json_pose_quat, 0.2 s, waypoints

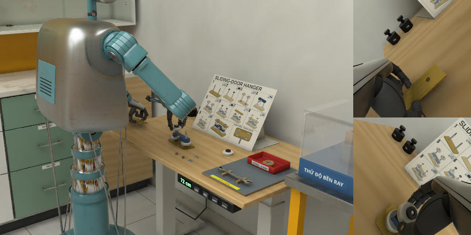R 427 -69 75, 0 -1 -100, 98 17 0, 41, tips 16 22 124, 21 77 126, 4 78 125. L 406 231 18, 0 -1 -100, -100 1 0, 17, tips 17 -25 107, 17 -68 108, 6 -45 63. Base. Camera -743 -1645 749, 57 76 -31, 80 -60 0
{"right": {"position": [0.427, -0.069, 0.075], "rotation": [0.000, 0.643, 0.766, -0.003], "gripper": 0.041, "thumb": [0.016, 0.022, 0.124], "index": [0.021, 0.077, 0.126], "middle": [0.004, 0.078, 0.125]}, "left": {"position": [0.406, 0.231, 0.018], "rotation": [0.003, 0.702, -0.712, 0.002], "gripper": 0.017, "thumb": [0.017, -0.025, 0.107], "index": [0.017, -0.068, 0.108], "middle": [0.006, -0.045, 0.063]}, "base": [0.000, 0.000, 0.000]}

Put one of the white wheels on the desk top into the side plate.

{"right": {"gripper": 0.026, "thumb": [0.017, 0.036, 0.121], "index": [0.020, 0.067, 0.124], "middle": [0.004, 0.075, 0.124]}, "left": {"gripper": 0.002, "thumb": [0.017, -0.030, 0.104], "index": [0.018, -0.059, 0.105], "middle": [0.006, -0.044, 0.064]}}
